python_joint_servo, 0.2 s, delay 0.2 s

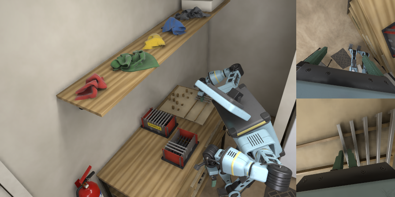R joints 100 133 -103 118 -92 64 26, 119 -619 857, 0 0 -100, -66 -75 0, 14. L joints 8 122 32 127 121 -81 48, 365 318 1085, 0 0 -100, 0 -100 0, 110. Torso joints 421. Base. Camera 643 1025 2275, 0 -79 -62, -98 11 -14
right.servo_j([1.750, 2.315, -1.795, 2.058, -1.610, 1.120, 0.452])
right.gripper.move(0.014)
left.servo_j([0.143, 2.128, 0.550, 2.211, 2.114, -1.408, 0.831])
left.gripper.move(0.110)
torso.move(0.421)
base.move(0.000, 0.000, 0.000)

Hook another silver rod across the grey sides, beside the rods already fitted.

right.servo_j([1.754, 2.324, -1.777, 2.064, -1.603, 1.141, 0.449])
right.gripper.move(0.000)
left.servo_j([0.144, 2.128, 0.550, 2.211, 2.114, -1.409, 0.831])
